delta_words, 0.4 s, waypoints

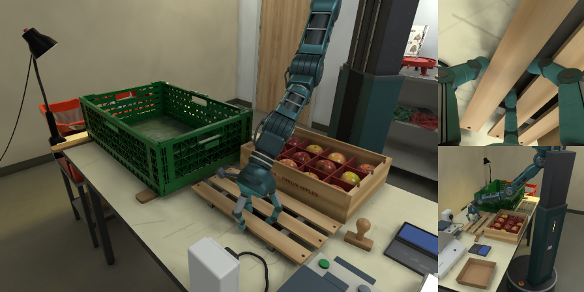R 89 501 572, 0 100 0, 74 0 67, 60, tips 0 -43 153, 29 17 153, -33 19 153. Base. Camera 532, 0 45 89, 100 0 0

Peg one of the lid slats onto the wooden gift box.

R right 0 close 27t500514497i486492495m514492496 B500500500
